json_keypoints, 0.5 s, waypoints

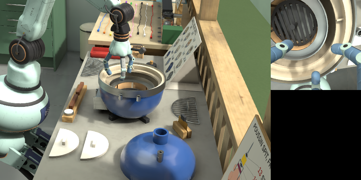R 389 -162 215, 0 1 -100, -68 -74 -1, 73, tips 0 -52 147, 33 19 146, -37 21 147. Base. Camera 482 -1634 901, -1 89 -46, 100 5 6
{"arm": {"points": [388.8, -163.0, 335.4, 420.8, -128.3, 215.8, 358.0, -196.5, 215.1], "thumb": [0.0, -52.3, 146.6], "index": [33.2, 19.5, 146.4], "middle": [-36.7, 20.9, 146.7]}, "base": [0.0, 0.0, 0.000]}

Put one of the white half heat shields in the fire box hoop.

{"arm": {"points": [303.7, -256.4, 335.4, 330.1, -243.0, 215.4, 277.1, -269.9, 215.4], "thumb": [0.0, -30.7, 146.7], "index": [20.9, 12.3, 146.4], "middle": [-22.5, 13.1, 146.7]}, "base": [0.1, 0.0, 0.000]}
